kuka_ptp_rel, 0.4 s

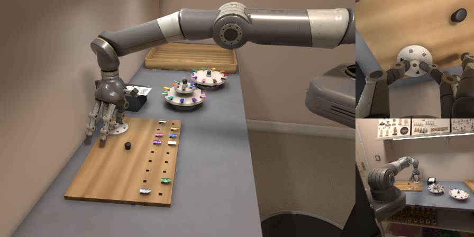R joints -38 83 -14 26 -10 84 -105, 691 446 48, 0 0 -100, -38 92 0, 19, tips 0 -23 175, 30 109 169, 0 20 178, -30 105 171. Torso joints 777. Base. Camera -113 880 580, 63 -59 -50, -67 -74 2

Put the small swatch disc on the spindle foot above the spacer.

PTP_REL {A1 0.02, A2 -6.25, A3 0.20, A4 7.61, A5 0.16, A6 -1.45, A7 -0.07}
GRIP(4.6)
SET_index({index_x 0.0, index_y -7.3, index_z 4.2})
SET_ring({ring_x 0.0, ring_y -5.7, ring_z 2.6})
